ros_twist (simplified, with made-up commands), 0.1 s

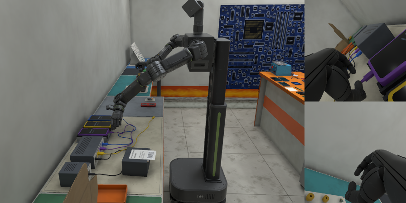R 504 -377 198, 50 -20 -84, 73 -41 54, 7, tips 15 25 91, 15 53 92, 6 37 62, -8 34 55, -18 33 50. L 564 481 49, 4 40 -92, -2 -92 -40, 9, tips 15 -24 90, 15 -54 91, 5 -37 62, -8 -33 55, -18 -33 50. Base. Camera 290 1730 681, 4 -94 -34, -100 -4 -1

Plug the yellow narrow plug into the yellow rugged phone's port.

right_twist: {linear: {x: 0.000, y: 0.000, z: 0.000}, angular: {x: 0.00, y: 0.00, z: 0.00}}
right_gripper: {position: 0.007}
right_thumb: {thumb_x: 0.000, thumb_y: 0.000, thumb_z: 0.000}
right_index: {index_x: 0.000, index_y: 0.000, index_z: 0.000}
right_middle: {middle_x: 0.000, middle_y: 0.000, middle_z: 0.000}
right_ring: {ring_x: 0.000, ring_y: 0.000, ring_z: 0.000}
right_little: {little_x: 0.000, little_y: 0.000, little_z: 0.000}
left_twist: {linear: {x: -0.030, y: -0.004, z: 0.050}, angular: {x: -0.21, y: -0.11, z: -0.61}}
left_gripper: {position: 0.007}
left_thumb: {thumb_x: 0.000, thumb_y: 0.000, thumb_z: 0.000}
left_index: {index_x: 0.000, index_y: 0.000, index_z: 0.000}
left_middle: {middle_x: 0.000, middle_y: 0.000, middle_z: 0.000}
left_ring: {ring_x: 0.000, ring_y: 0.000, ring_z: 0.000}
left_little: {little_x: 0.000, little_y: 0.000, little_z: 0.000}
cmd_vel: {linear: {x: 0.000, y: 0.000}, angular: {z: 0.00}}
